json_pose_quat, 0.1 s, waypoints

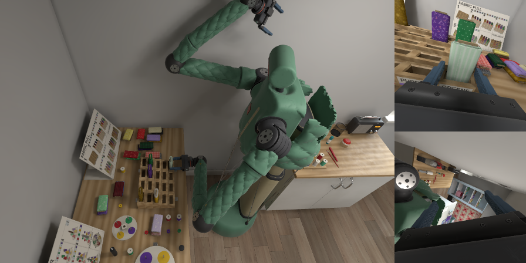R 113 -289 966, -82 -23 -52, -30 -60 74, 110. L 585 72 61, 98 15 -12, 15 -99 0, 70. Base. Camera 485 950 1462, -3 -65 -76, -99 -7 10
{"right": {"position": [0.113, -0.289, 0.966], "rotation": [0.299, 0.806, -0.331, -0.388], "gripper": 0.110}, "left": {"position": [0.585, 0.072, 0.061], "rotation": [0.050, -0.748, -0.056, -0.660], "gripper": 0.070}, "base": [0.000, 0.000, 0.000]}

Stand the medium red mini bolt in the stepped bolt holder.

{"right": {"rotation": [0.300, 0.807, -0.329, -0.388]}, "left": {"position": [0.585, 0.072, 0.062], "rotation": [0.052, -0.745, -0.058, -0.663]}}
